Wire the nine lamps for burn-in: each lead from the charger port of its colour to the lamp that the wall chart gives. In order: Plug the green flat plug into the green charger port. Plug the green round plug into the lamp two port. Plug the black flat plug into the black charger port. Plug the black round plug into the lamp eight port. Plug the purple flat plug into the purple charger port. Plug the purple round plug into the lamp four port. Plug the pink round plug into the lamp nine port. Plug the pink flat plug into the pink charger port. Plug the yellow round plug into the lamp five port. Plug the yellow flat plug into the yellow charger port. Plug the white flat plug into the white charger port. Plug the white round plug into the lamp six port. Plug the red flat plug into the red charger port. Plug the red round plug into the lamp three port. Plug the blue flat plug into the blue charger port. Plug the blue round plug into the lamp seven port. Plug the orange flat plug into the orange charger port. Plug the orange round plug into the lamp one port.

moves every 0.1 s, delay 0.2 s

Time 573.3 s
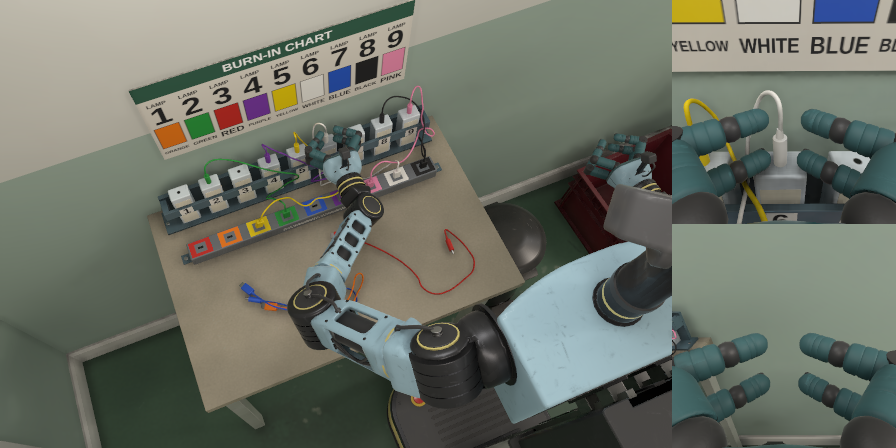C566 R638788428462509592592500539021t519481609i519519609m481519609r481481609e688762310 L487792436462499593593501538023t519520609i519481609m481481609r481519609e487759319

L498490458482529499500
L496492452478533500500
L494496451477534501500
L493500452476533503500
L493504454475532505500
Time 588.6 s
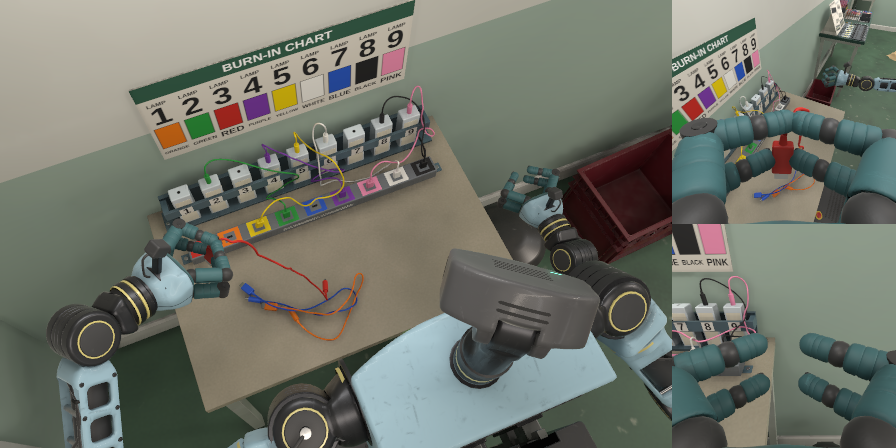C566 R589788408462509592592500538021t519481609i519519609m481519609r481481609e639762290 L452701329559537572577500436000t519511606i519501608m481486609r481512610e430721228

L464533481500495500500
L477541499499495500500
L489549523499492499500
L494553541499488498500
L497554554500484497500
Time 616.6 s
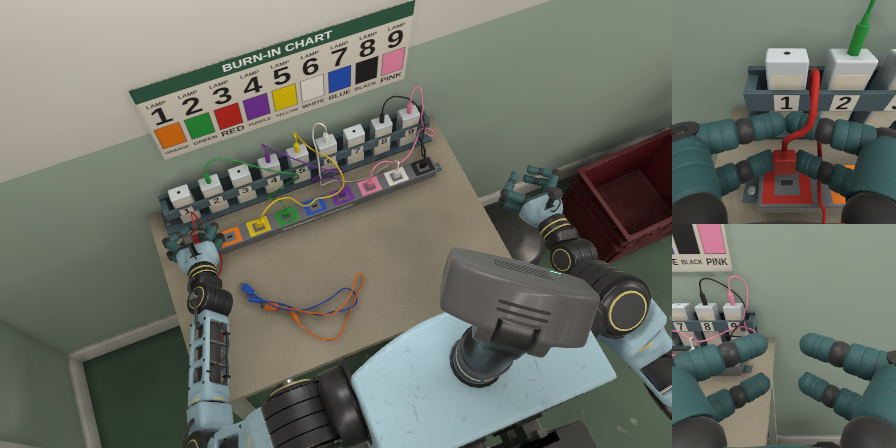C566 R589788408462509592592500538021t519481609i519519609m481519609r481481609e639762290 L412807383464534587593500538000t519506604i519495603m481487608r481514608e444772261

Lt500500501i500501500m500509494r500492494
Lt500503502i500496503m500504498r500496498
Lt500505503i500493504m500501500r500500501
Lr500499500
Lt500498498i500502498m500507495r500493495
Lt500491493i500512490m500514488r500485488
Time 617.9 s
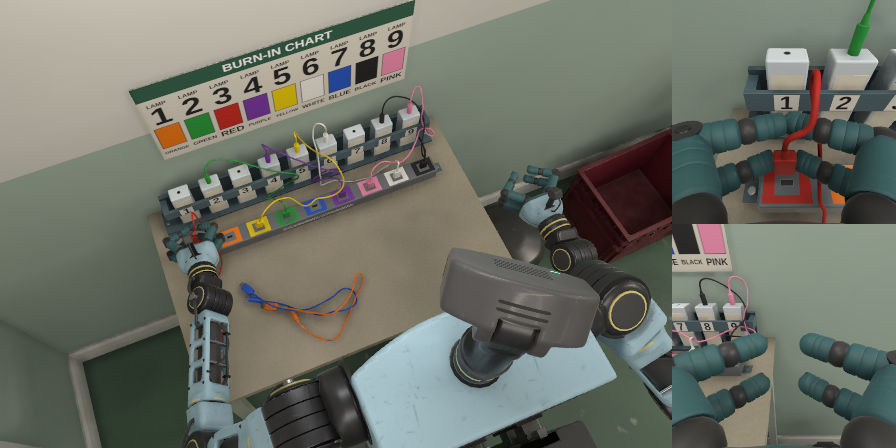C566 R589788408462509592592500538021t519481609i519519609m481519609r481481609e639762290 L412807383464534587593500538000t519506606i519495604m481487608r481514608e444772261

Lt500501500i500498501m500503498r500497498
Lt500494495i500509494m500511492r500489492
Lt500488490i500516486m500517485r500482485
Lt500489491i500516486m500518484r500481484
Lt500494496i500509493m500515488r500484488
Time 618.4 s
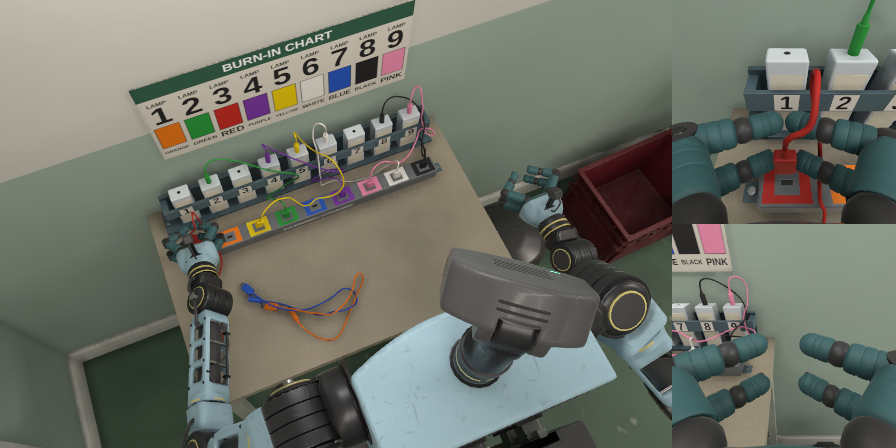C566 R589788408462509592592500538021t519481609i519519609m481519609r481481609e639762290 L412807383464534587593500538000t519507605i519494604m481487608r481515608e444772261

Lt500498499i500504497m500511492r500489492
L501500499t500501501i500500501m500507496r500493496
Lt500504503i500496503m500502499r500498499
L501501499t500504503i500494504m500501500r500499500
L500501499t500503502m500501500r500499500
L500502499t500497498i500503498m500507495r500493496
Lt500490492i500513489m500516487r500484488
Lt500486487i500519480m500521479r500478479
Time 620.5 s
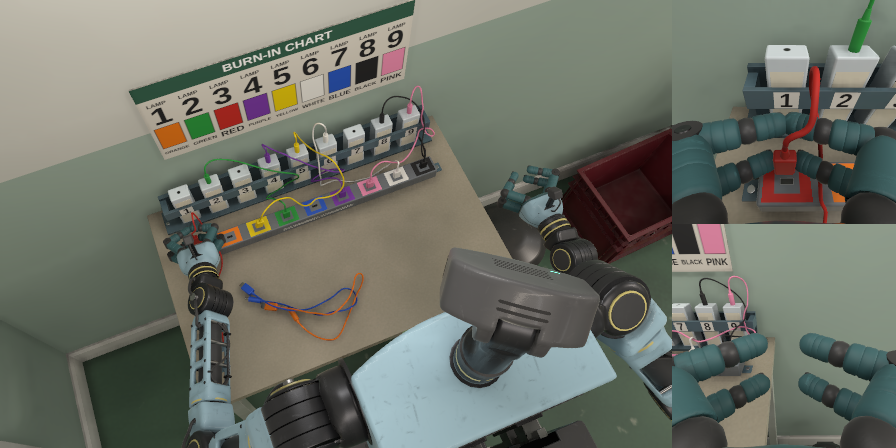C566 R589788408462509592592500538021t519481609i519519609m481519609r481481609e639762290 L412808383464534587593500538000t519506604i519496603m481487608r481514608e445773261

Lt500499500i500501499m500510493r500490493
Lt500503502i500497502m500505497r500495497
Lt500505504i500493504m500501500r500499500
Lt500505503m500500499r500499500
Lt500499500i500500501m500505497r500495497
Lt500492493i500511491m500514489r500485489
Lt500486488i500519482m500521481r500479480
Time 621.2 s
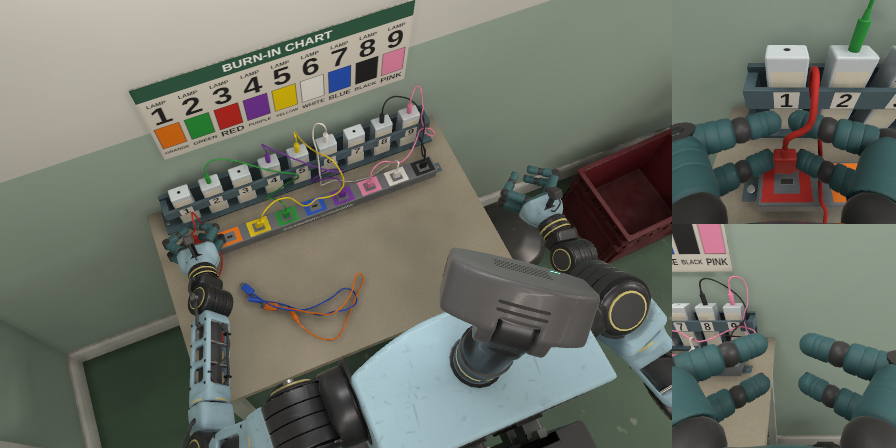C566 R589788408462509592592500538021t519481609i519519609m481519609r481481609e639762290 L412808383464534587593500538005t519511608i519490607m481486609r481515609e445773261

Lm500521480r500479480
Lt500494496i500510492m500517485r500483485
Lt500497498i500505496m500514489r500486489
Lt500500501i500501499m500510493r500490493
Lt500503502i500497502m500505497r500495497
Lt500505504i500493505m500501500r500499500
Lt500505503m500501500r500499500
Lt500502501i500496502m500501499r500499499
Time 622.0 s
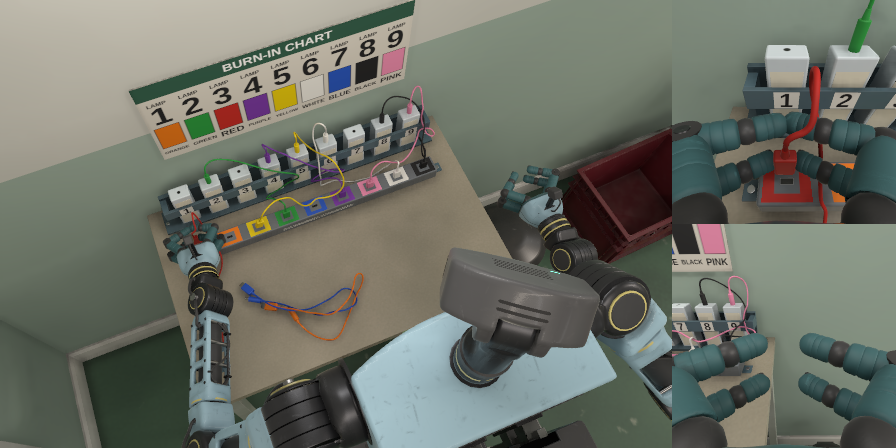C566 R589788408462509592592500538021t519481609i519519609m481519609r481481609e639762290 L412808383464534587593500538000t519507605i519494603m481487608r481515608e445773261

Lt500493495i500508494m500511492r500489492
Lt500487489i500517484m500519483r500481483
Lt500486488i500519481m500521479r500478479
Lt500492494i500513489m500519482r500480482
Lt500495497i500508494m500516487r500483487
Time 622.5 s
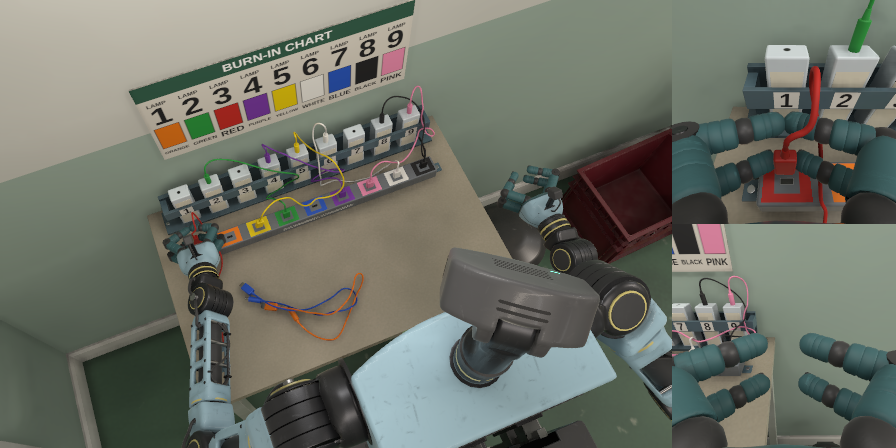C566 R589788408462509592592500538021t519481609i519519609m481519609r481481609e639762290 L412808383464534587593500538000t519506604i519495603m481487608r481514608e445773261

Lt500498499i500504497m500512491r500487491
Lt500501501i500501500m500508495r500491495
Lt500504502i500496503m500504498r500496498
Lt500506503i500493504m500499500r500500499
Lm500500499r500499499
Lt500497498i500504497m500509494r500491494
Lt500489491i500514488m500518486r500482486
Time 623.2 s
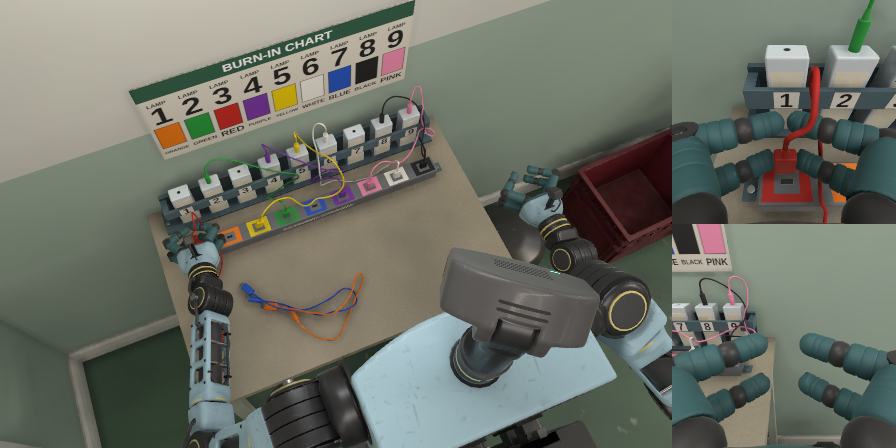C566 R589788408462509592592500538021t519481609i519519609m481519609r481481609e639762290 L412808383464534587593500538003t519511607i519491606m481486608r481516609e445773261

Lt500485488i500519482m500521480r500479480
Lt500490492i500514488
Lt500494495i500509493m500517485r500482485
Lt500497498i500505497m500513490r500486490
Lt500500501i500501499m500509493r500490493
Lt500503502i500497502m500505497r500495497
Lt500505504i500492505m500501500r500499500
Lt500505503m500501500r500499500
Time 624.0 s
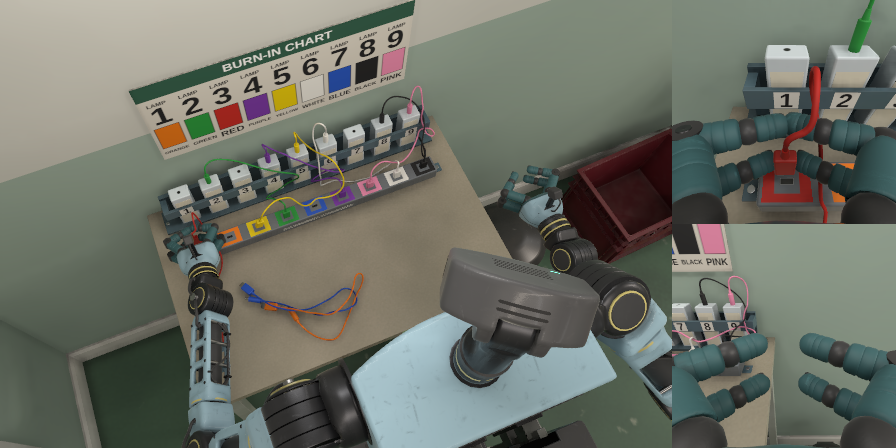C566 R589788408462509592592500538021t519481609i519519609m481519609r481481609e639762290 L412808383464534587593500538000t519507605i519496603m481487608r481514608e445773261

Lt500499500i500499501m500505497r500495497
Lt500491493i500511491m500514489r500485489
Lt500486487i500519481m500521480r500479480
Lt500488490i500517484r500479480
Lt500494495i500510492m500517485r500482484
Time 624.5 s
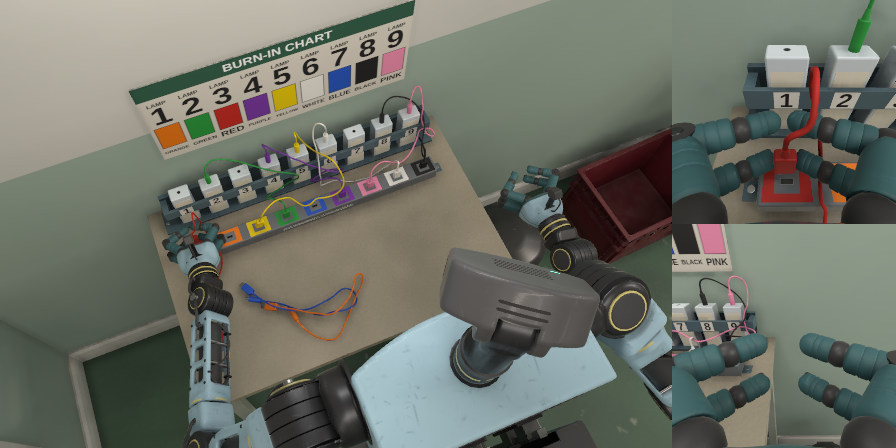C566 R589788408462509592592500538021t519481609i519519609m481519609r481481609e639762290 L412808383464534587593500538000t519508606i519492605m481487608r481515608e445773261

Lt500497498i500506496m500513489r500486489
Lt500500501i500502499m500510493r500490493
Lt500503502i500497502m500505497r500495497
Lt500505504i500493505m500501500r500499500
Lt500505503m500501500r500499500
Lt500499500i500500501m500505497r500495497
Lt500491493i500511491m500514489r500485489
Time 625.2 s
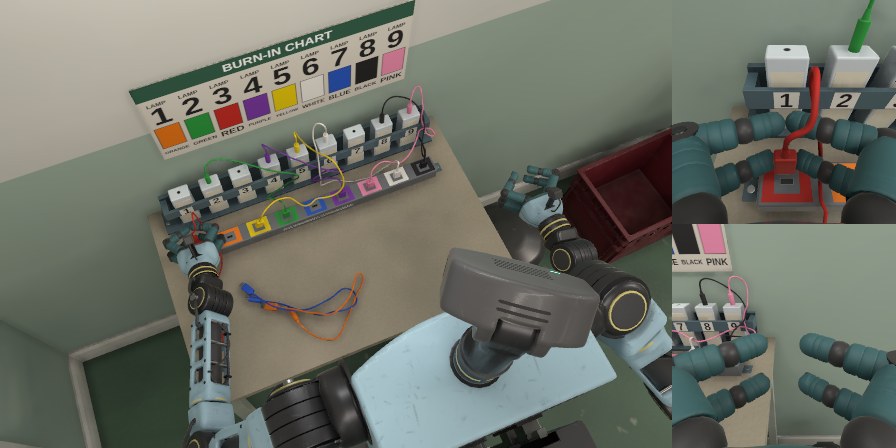C566 R589788408462509592592500538021t519481609i519519609m481519609r481481609e639762290 L412808383464534587593500538002t519510607i519491606m481486608r481515609e445773261

Lt500486487i500519481m500521480r500479480
Lt500489490i500516484r500479480
Lt500494495i500510491m500517485r500482484
Lt500497498i500506496m500513490r500486489
Lt500500501i500501499m500509493r500490493
Lt500503502i500497502m500505497r500495496
Lt500505503i500493504m500501500r500499499
Lt500505503m500501500r500499500
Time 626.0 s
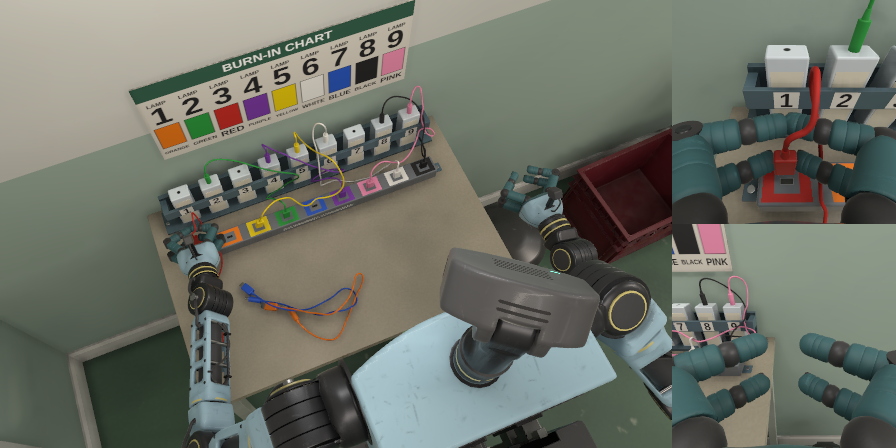C566 R589788408462509592592500538021t519481609i519519609m481519609r481481609e639762290 L412808383464534587593500538000t519506605i519495603m481487607r481514608e445773261

Lt500499500i500501500m500506497r500494497
Lt500491494i500512491m500515489r500485489
Lt500485487i500519482m500521480r500478480
Lt500489490i500516485r500479480
Lt500494495i500509493m500517485r500483485
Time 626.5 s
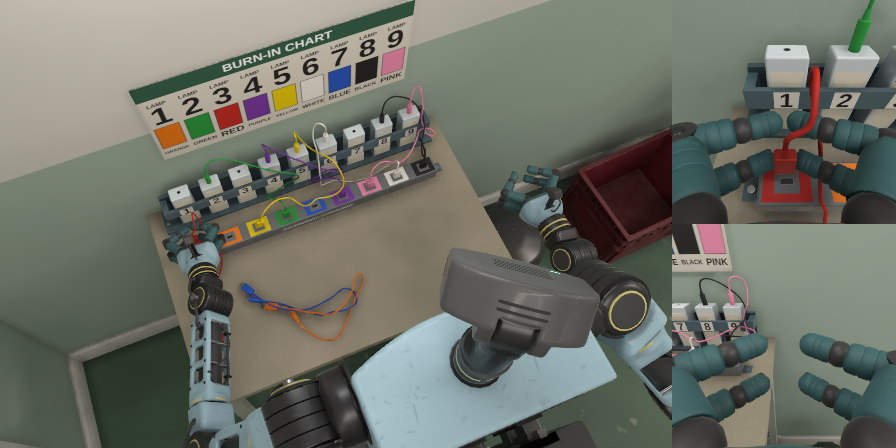C566 R589788408462509592592500538021t519481609i519519609m481519609r481481609e639762290 L412808383464534587593500538000t519508606i519494604m481487608r481515608e445773261

Lt500497498i500505497m500513490r500486490
Lt500500501i500501499m500509493r500490493
Lt500503502i500497502m500505497r500495497
Lt500505503i500492505m500500499r500500499
Li500493504m500500499
Lt500499499i500501500m500506496r500494496
Lt500491493i500512490m500515489r500485489
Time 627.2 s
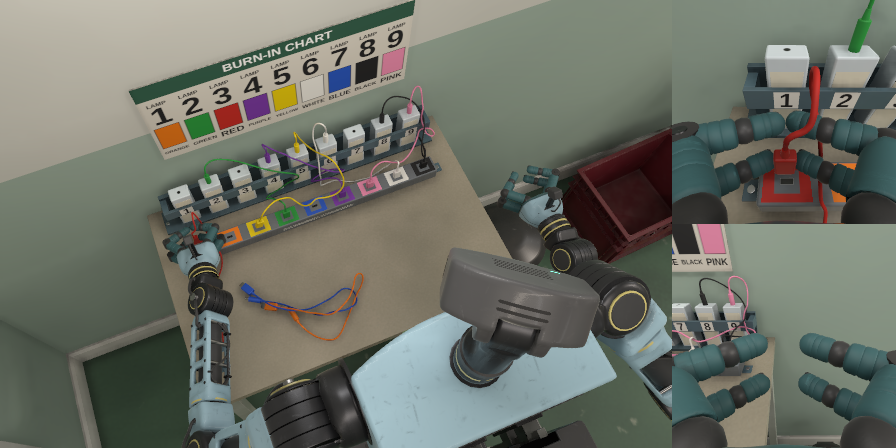C566 R589788408462509592592500538021t519481609i519519609m481519609r481481609e639762290 L412808383464534587593500538002t519510607i519491606m481486608r481516608e445773261

Lt500486487i500520481m500521480r500478480
Lt500489491i500516485m500520481
Lt500494496i500509493m500517486r500483486
Lt500497498i500505497m500513490r500487490
Lt500500501i500501500m500509494r500491494
Lt500503502i500497502m500505497r500495497
L501501499t500505503i500492504m500500501r500499500
L501504499r500499500
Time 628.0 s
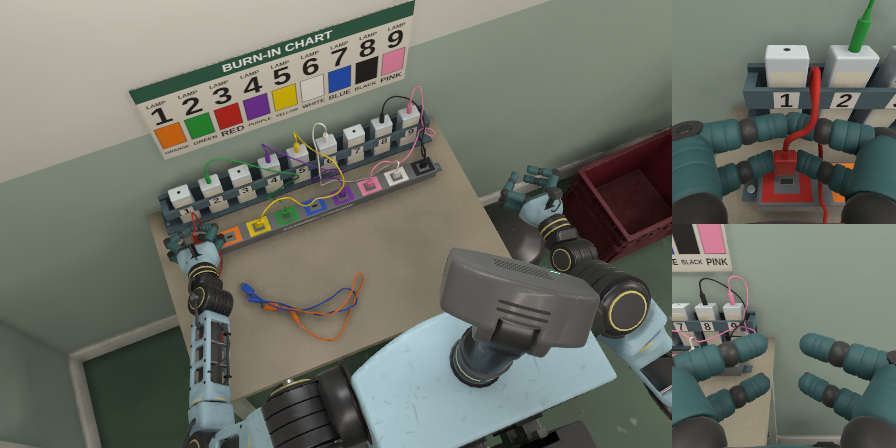C566 R589788408462509592592500538021t519481609i519519609m481519609r481481609e639762290 L412808383464534587593500538000t519507605i519496603m481487607r481514608e445773261

L502506499t500499500i500499500m500505497r500495497
L503508499t500491494i500512491m500514489r500486489
L503508499t500486488i500519482m500521480r500479480
L502507498t500488490i500517485m500521480r500479480
L501505498t500493495i500510492m500517485r500482485
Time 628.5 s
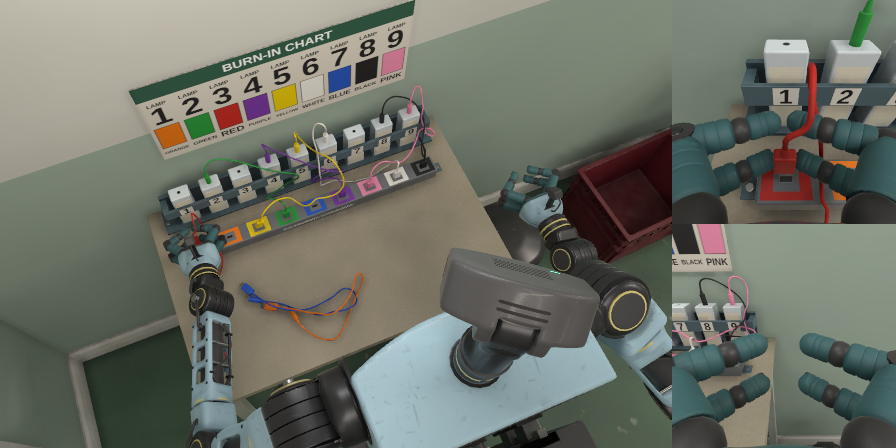C566 R589788408462509592592500538021t519481609i519519609m481519609r481481609e639762290 L412810383464534587593500538000t519508606i519492604m481487608r481515608e446774262

Lt500497498i500506497m500514490r500486490
Lt500500499i500502499m500510493r500490493
Lt500502502i500498502m500505497r500495497
Lt500505503i500493504m500501499r500499499
Li500493504m500500499r500499500
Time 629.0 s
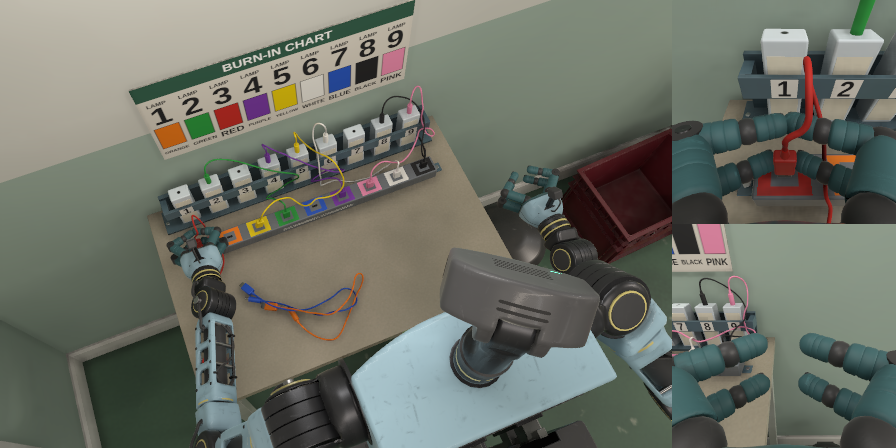C566 R589788408462509592592500538021t519481609i519519609m481519609r481481609e639762290 L413812382464534587593500538000t519506605i519495603m481487608r481514608e448775262

Lt500499499i500501500m500506496r500494496
Lt500491493i500512491m500515489r500485489
Lt500486487i500519481m500521480r500479480
Lt500489491i500515485r500479481
Lt500494495i500509492m500517485r500483485
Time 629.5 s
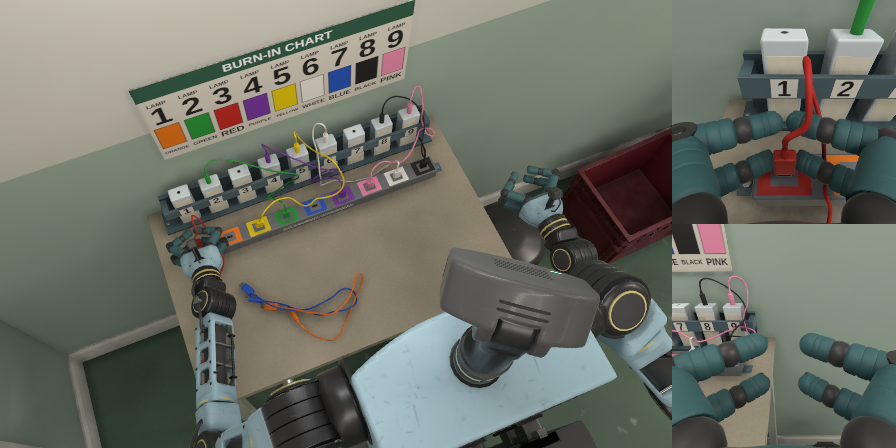C566 R589788408462509592592500538021t519481609i519519609m481519609r481481609e639762290 L413812382464534587593500538000t519507605i519494604m481487608r481515608e448775262

Lt500497498i500505496m500513490r500487490
Lt500500501i500501500m500509494r500491494
Lt500503502i500497502m500505497r500495497
Lt500506503i500493504m500500501r500500501
Lt500505503m500501500r500499500
Lt500498499i500501499m500507495r500493495
Lt500490493i500513490m500516487r500484487
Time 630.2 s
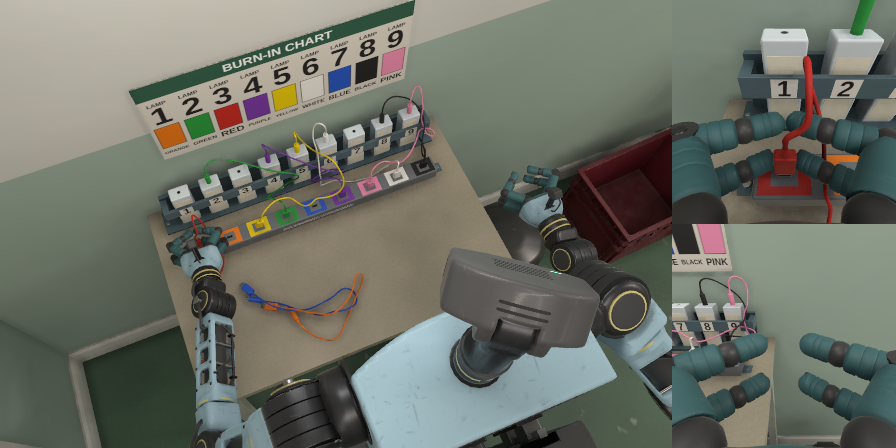C566 R589788408462509592592500538021t519481609i519519609m481519609r481481609e639762290 L413812382464534587593500538002t519510607i519491605m481486609r481516609e448775262

Lt500485487i500519481m500521479r500478479
Lt500490491i500515486m500520481r500479481
Lt500494496i500509493m500516486r500483486
Lt500497498i500505497m500513490r500487490
Lt500500501i500501500m500509494r500491494
Lt500503502i500496502m500504497r500496497
Lt500506503i500492504m500501500r500500501
Lm500501500r500499500
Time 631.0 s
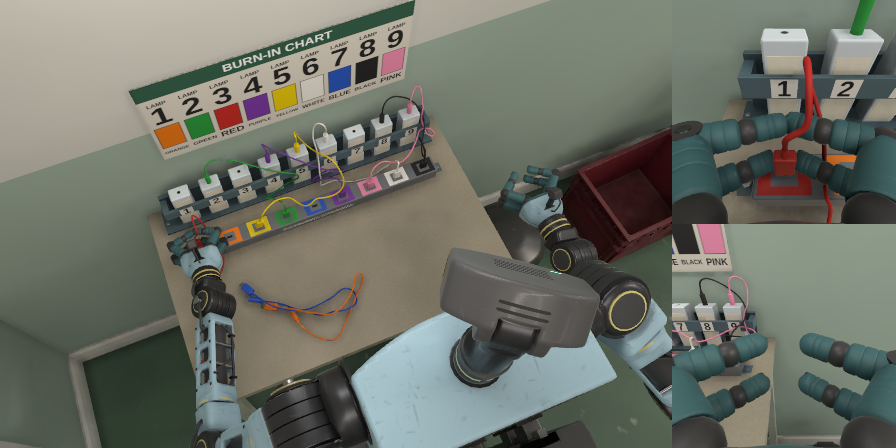C566 R589788408462509592592500538021t519481609i519519609m481519609r481481609e639762290 L413812382464534587593500538000t519507605i519495603m481487608r481514608e448775262

Lt500498499i500502499m500507496r500493496
Lt500490492i500513489m500516487r500484487
Lt500485487i500520481m500521479r500478479
Lt500490492i500515487m500520481r500479481
Lt500494496i500509494m500516486r500483486
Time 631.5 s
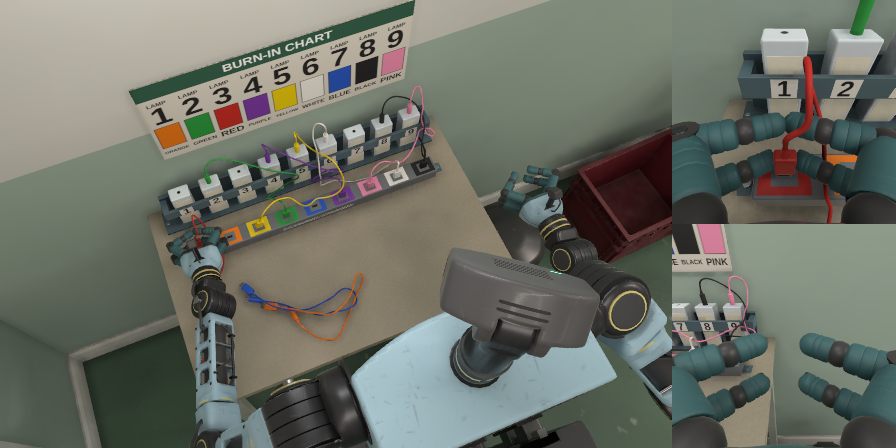C566 R589788408462509592592500538021t519481609i519519609m481519609r481481609e639762290 L413812382464534587593500538000t519506604i519495602m481487608r481514608e448775262

Lt500497498i500504497m500513490r500487490
Lt500500501i500501500m500509494r500491494
L501500499501500500500t500503502i500496502m500504497r500496497
L501501498502500500500t500506504i500492505m500499500r500499500
L501503498m500501500r500499500
L500504498502500500500t500498498i500503498m500508495r500492495
L500505499t500489491i500514488m500517487r500483487
L500504499t500485487i500520481m500521480r500479480
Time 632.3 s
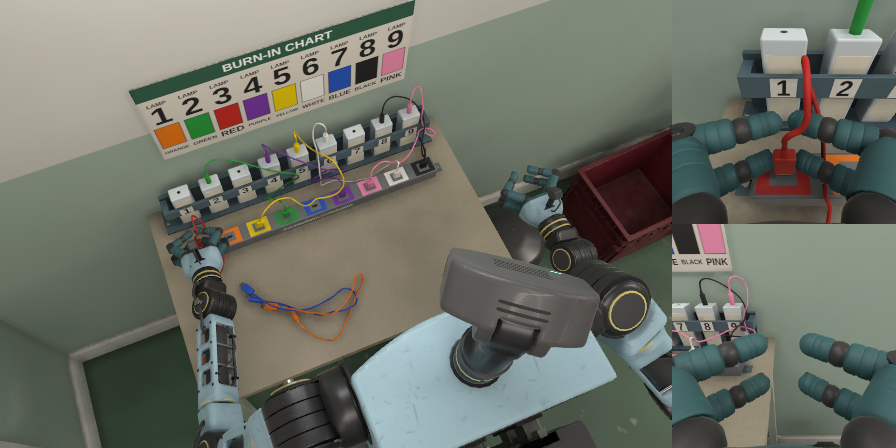C566 R589788408462509592592500538021t519481609i519519609m481519609r481481609e639762290 L413813382464533588593500538005t519511608i519490606m481486608r481515608e449775262

L500503500t500489491i500515487
L500501501t500490493i500513490r500480481
L499500502i500514490
L499500502t500490493
L499500502i500515488
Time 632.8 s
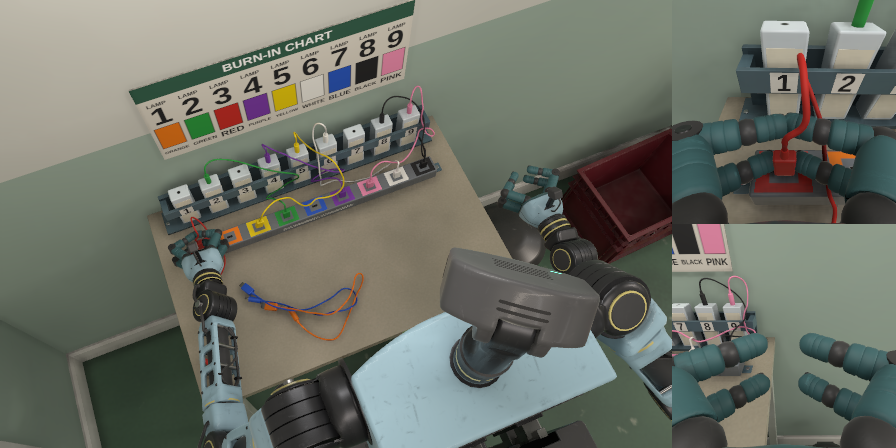C566 R589788408462509592592500538021t519481609i519519609m481519609r481481609e639762290 L413814382465532588593499538000t519505604i519496602m481488608r481514607e451777262

L499500502t500489491
L499500502
L499500503t500488491i500515487m500520481
hold
L501500499t500488490i500516486
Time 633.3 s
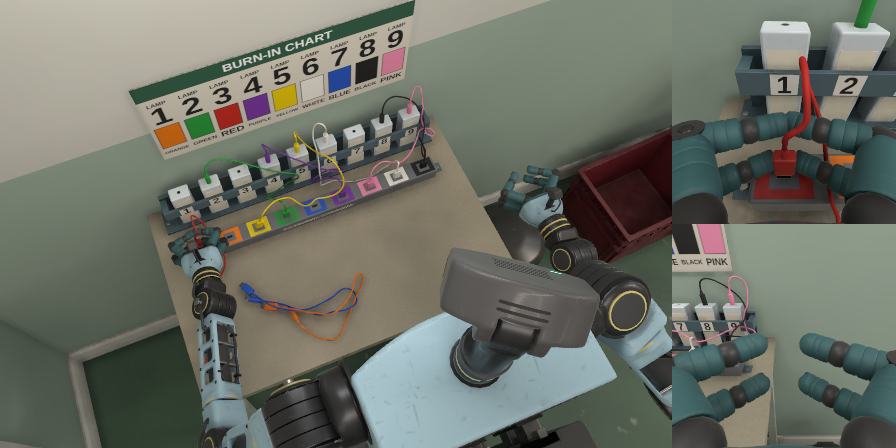C566 R589788408462509592592500538021t519481609i519519609m481519609r481481609e639762290 L412814383464532588593499538000t519505606i519496604m481488608r481514607e451777264

L502501496
L502501495r500480481
L501501496
hold
L500501499
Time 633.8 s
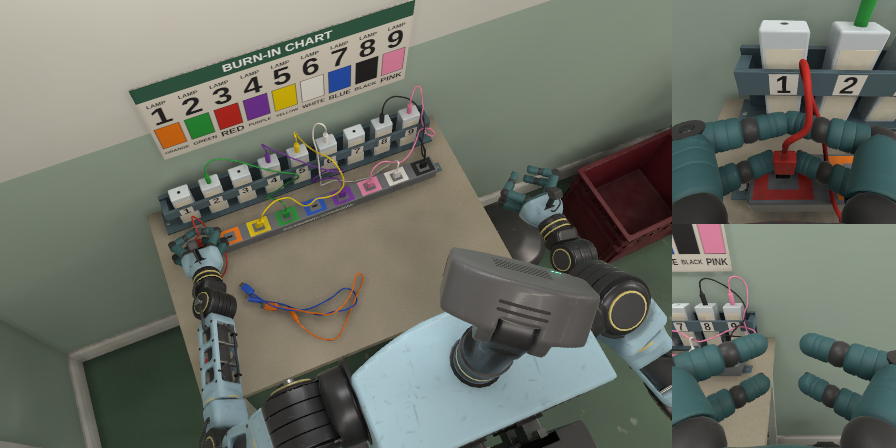C566 R589788408462509592592500538021t519481609i519519609m481519609r481481609e639762290 L413815383465532588593499538000t519505606i519496605m481488608r481514607e451777264

hold
hold
L500504499
L500508499
L500511499
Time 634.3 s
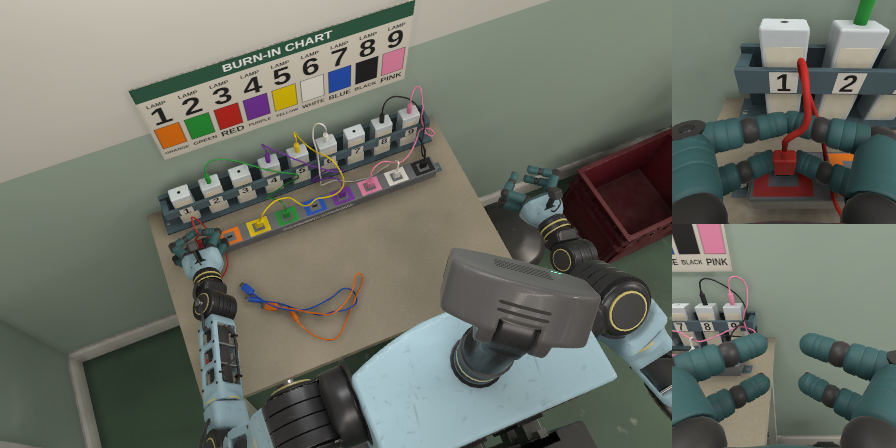C566 R589788408462509592592500538021t519481609i519519609m481519609r481481609e639762290 L413815383465532588593499538000t519505606i519496605m481488608r481514607e451777263

L500511499
hold
hold
L500508500
hold
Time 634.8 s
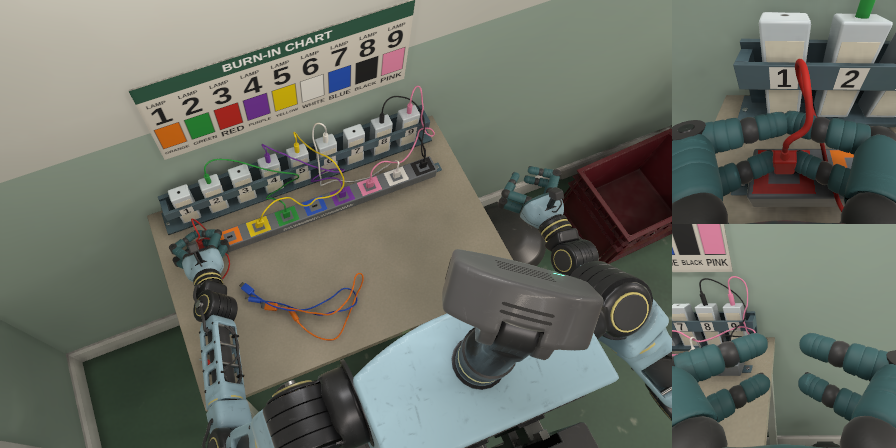C566 R590788408462508592592500538021t519481609i519519609m481519609r481481609e639762290 L413816383464531588593499538000t519505606i519496605m481488607r481514607e452777264

hold
L500507500
L501507499
hold
hold
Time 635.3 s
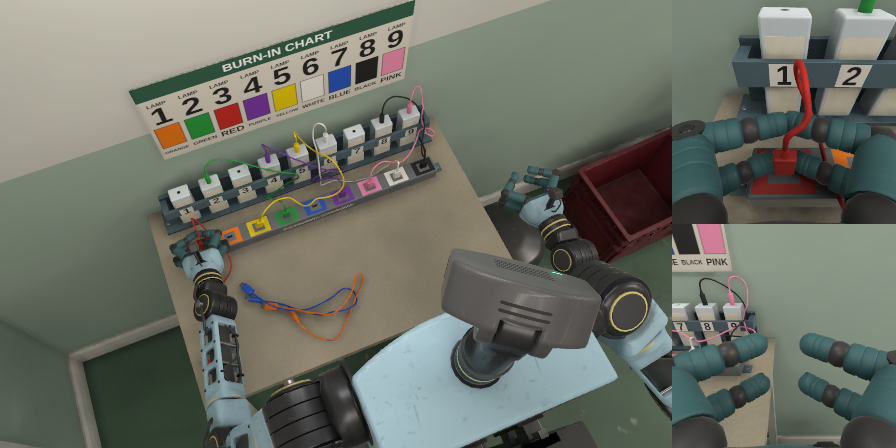C566 R590788408462509592592500538021t519481609i519519609m481519609r481481609e639762290 L413817383465532588593499538000t519505606i519496605m481488607r481514607e453778264

hold
L499501500
hold
hold
hold
L500500500500500500500
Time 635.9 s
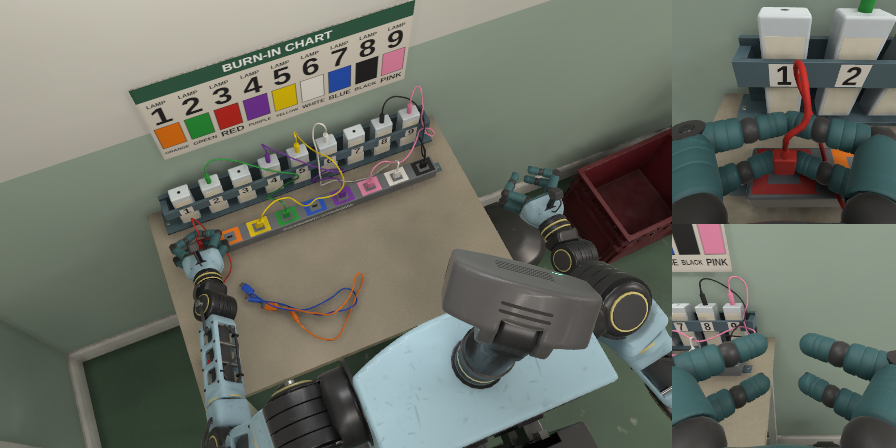C566 R590788408462509592592500538021t519481609i519519609m481519609r481481609e639762290 L413817383465532588593499538000t519505606i519496605m481488607r481514607e452777265

hold
hold
hold
hold
hold
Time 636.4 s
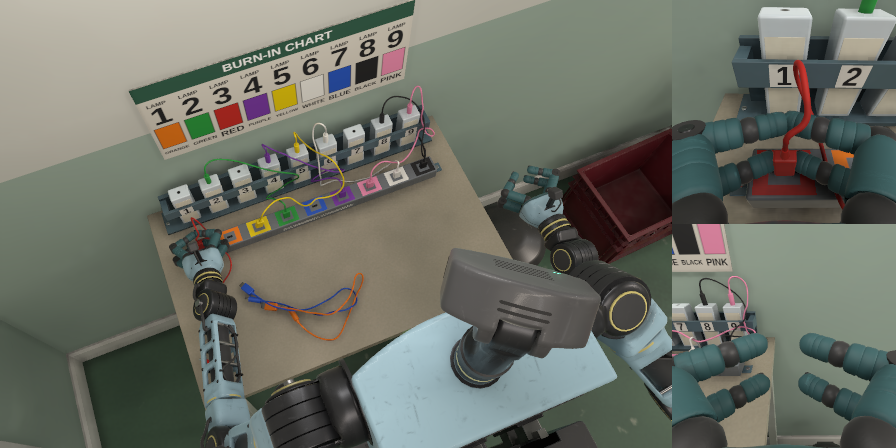C566 R589788408462509592592500538021t519481609i519519609m481519609r481481609e639762290 L413817383465532588593499538000t519505606i519496605m481488607r481514607e452777264

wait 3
Lt500489491i500515487m500519483r500481483
Lt500499497i500504496m500510492r500489492
Lt500514503i500487504m500495501r500505501
Lt500518505i500477507m500486504r500513504
Lt500517504m500485504r500514504
L500499500t500511502m500488503r500512503
Li500494501m500495501r500505501
Lm500499500r500501500
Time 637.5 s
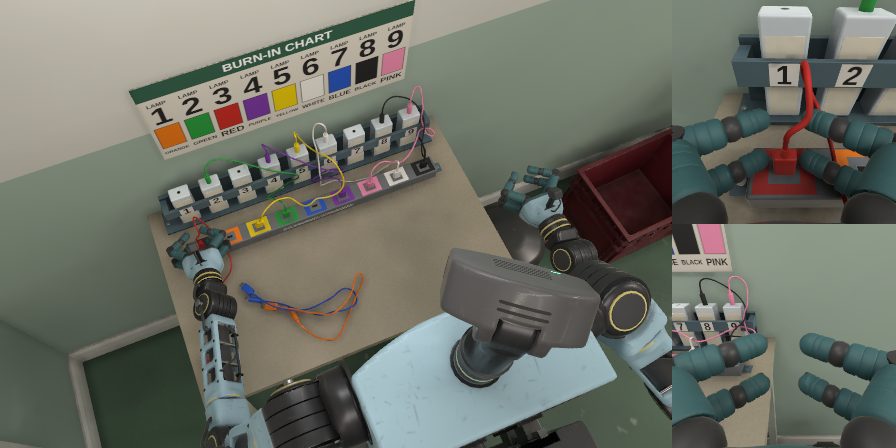C566 R589788408462509592592500538021t519481609i519519609m481519609r481481609e639762290 L413817383465532588593499538026t519522611i519479610m481477610r481523610e452777264

hold
hold
L500501499
L500504498
L502505496
L504500491
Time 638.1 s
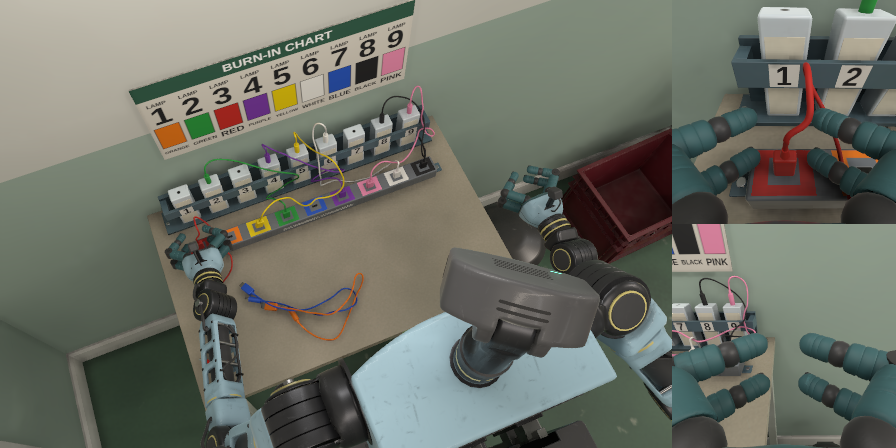C566 R589788408462509592592500538021t519481609i519519609m481519609r481481609e639762290 L413817383465532588593499538037t519527611i519473611m481473611r481527611e452777264

L507492485
L509483477
L511476474501500501500
L510472473
L509474478
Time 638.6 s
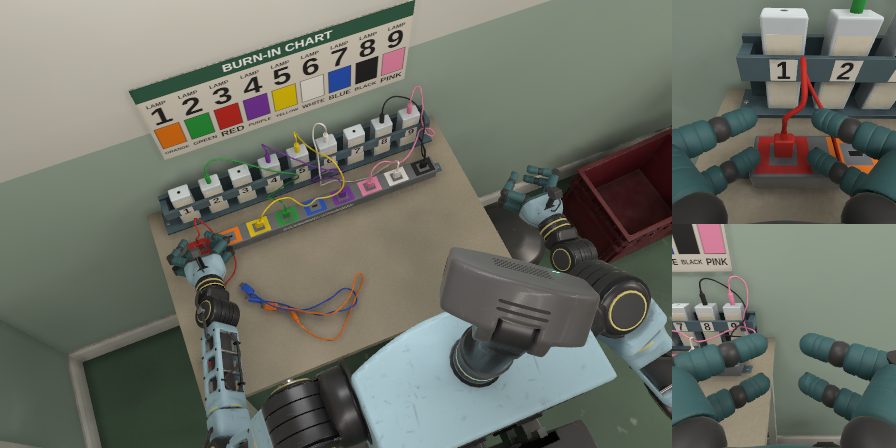C566 R589788408462509592592500538021t519481609i519519609m481519609r481481609e639762290 L415815378465532588593499538037t519527611i519473611m481473611r481527611e453777260

L506482486
hold
hold
L500499499
hold
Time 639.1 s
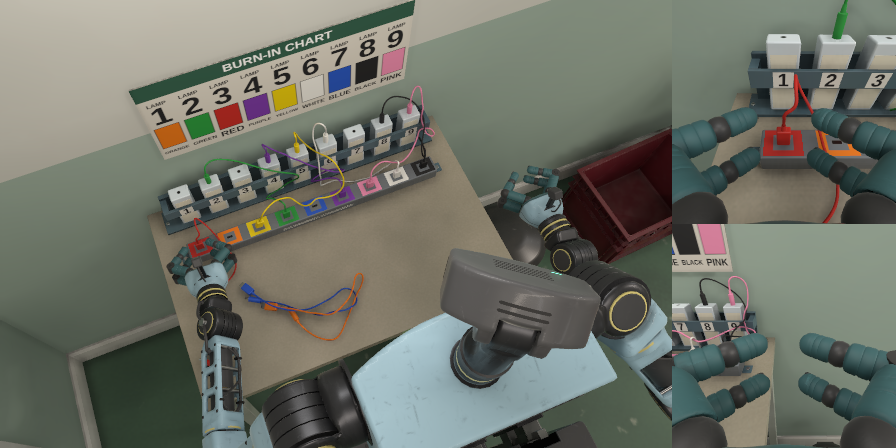C566 R589788408462509592592500538021t519481609i519519609m481519609r481481609e639762290 L418807371464532588593500538037t519527611i519473611m481473611r481527611e452774250

Lt500498498i500501498m500502498r500498498
L500498500498501500500t500497498i500508498m500503498r500497498
L500497499494503500500t500497498i500503498m500503498r500497498
L501495496488508500500t500496499i500503499m500504499r500496499
L503494492481513501500t500495500i500503499m500505500r500495500e433441501
L506493485474517503500t500499500i500502499m500501500r500499500
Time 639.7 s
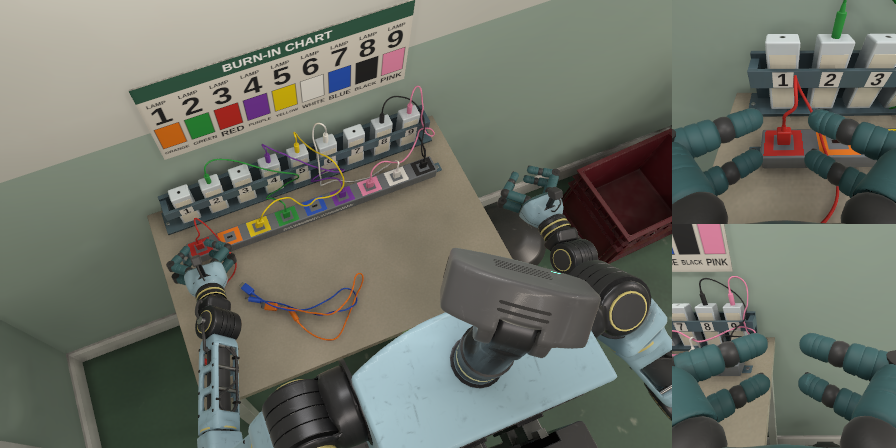C566 R589788408462509592592500538021t519481609i519519609m481519609r481481609e639762290 L418807371466534587593501536030t519524609i519478610m481476609r481524609e450773249

L507494478469520505500t500495497i500509495m500508496r500492496
L508496470467522507500t500498499i500503499m500503499r500497499
L508496464467523509500t500494498i500507497m500508496r500492496
L509496459469525511500t500501502i500497502m500499502r500501502
L510497457470528513500i500497502
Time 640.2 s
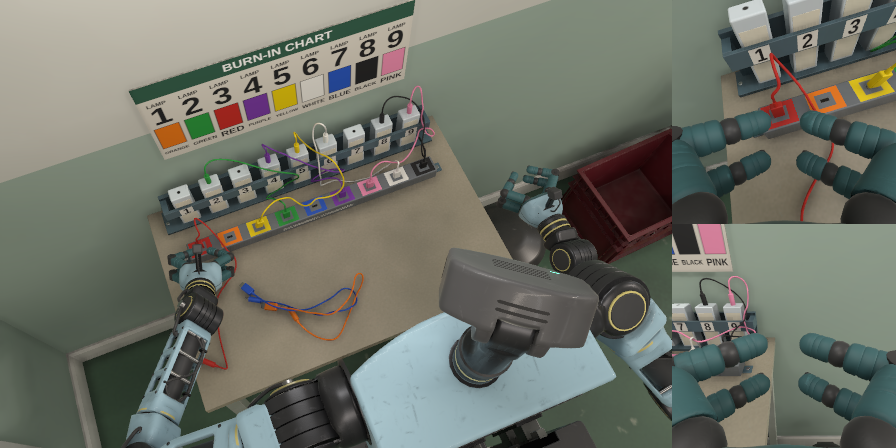C566 R589788408462509592592500538021t519481609i519519609m481519609r481481609e639762290 L421805365483563576598516509019t519518607i519483607m481482607r481517607e425746252

L510498455472531513500
L508499455474533513500r500502501
L505500455477535512500
L501501458480536511500
L497502461482537509500
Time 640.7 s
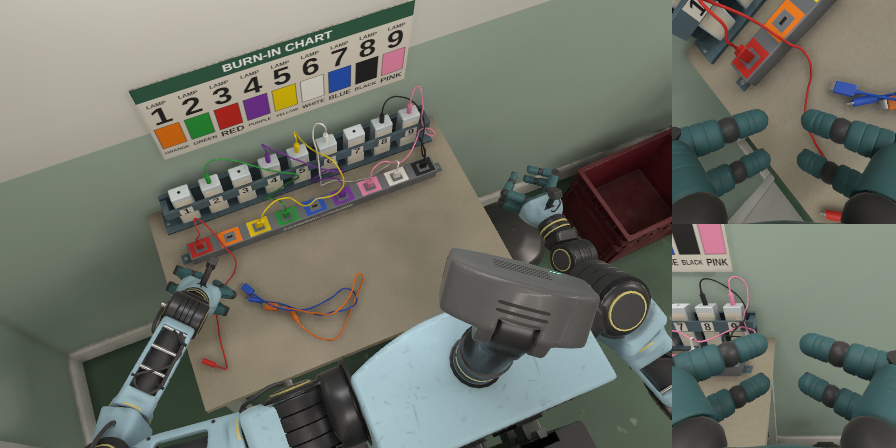C566 R589788408462509592592500538021t519481609i519519609m481519609r481481609e639762290 L425805347494586550588528462022t519519609i519481609m481482609r481518609e419725251

L494503464483537507500
L492504467484538506500
L490504470485539506500
L488505473486542506500
L487506475486544506500
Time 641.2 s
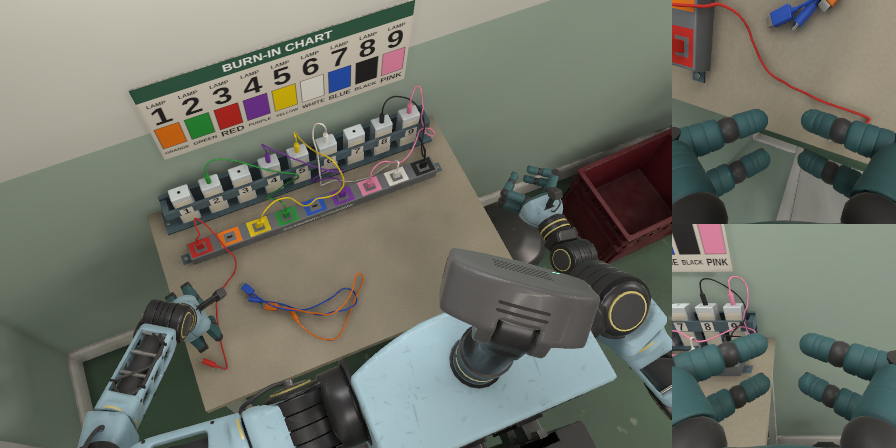C566 R589788408462509592592500538021t519481609i519519609m481519609r481481609e639762290 L423806331503596529553523418022t519519609i519481609m481481609r481519609e419716249

L487508477487546507500
L487509480488547507500
L489510483490545507500
L491510487492541507500
L494511491494531506500
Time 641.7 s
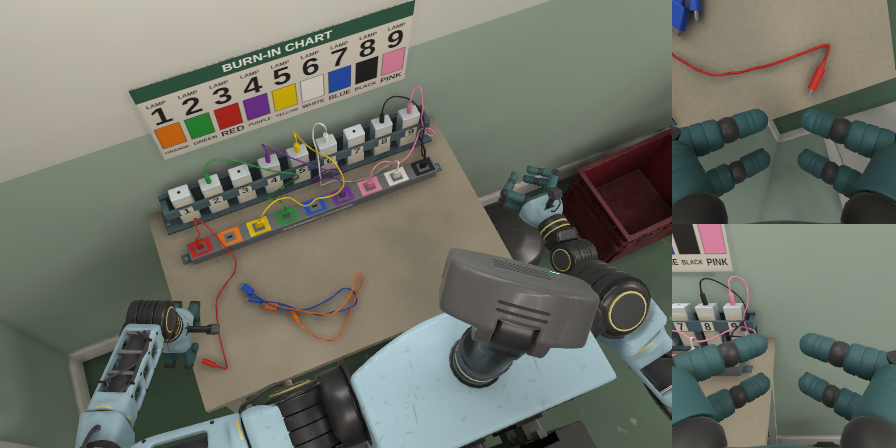C566 R589788408462509592592500538021t519481609i519519609m481519609r481481609e639762290 L418810321505600508492508401022t519519609i519481609m481481609r481519609e419718250

L497511494496520504500
L499509496498510502500
hold
hold
hold
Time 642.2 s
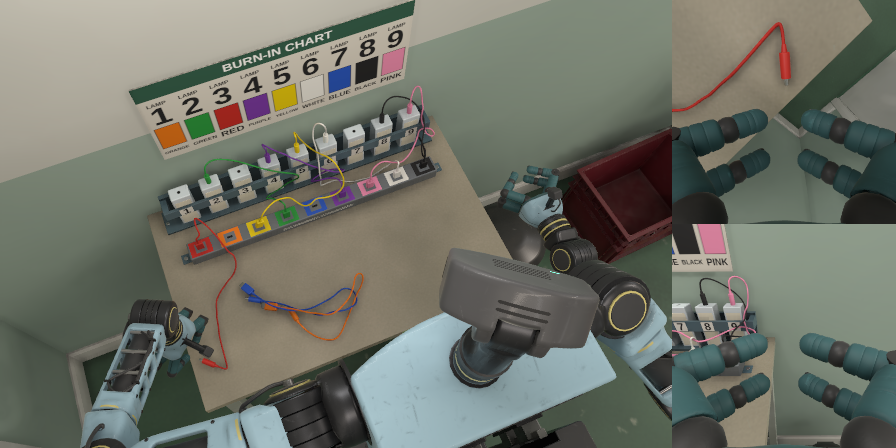C566 R589788408462509592592500538021t519481609i519519609m481519609r481481609e639762290 L415814318501600500457500410022t519519609i519481609m481481609r481519609e419722251

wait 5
L508504497500499500500t500502500i500498500m500498500r500502500
L515510494500497500500
L523518490500495500500m500498500
L527523488500493500500
L527528488500493500500
